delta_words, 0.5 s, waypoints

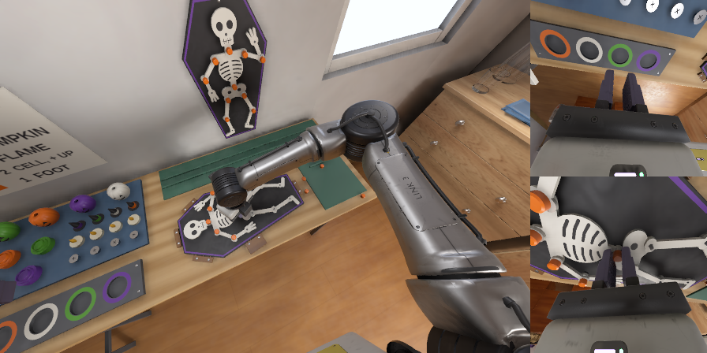R -84 553 187, 1 100 1, 59 -2 81, 13. L -519 410 -34, 0 100 0, 91 0 41, 18. Camera 589, 0 87 49, 100 0 0

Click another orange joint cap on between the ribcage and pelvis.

R right 1 down 8 tipaway 0 close 13 L right 0
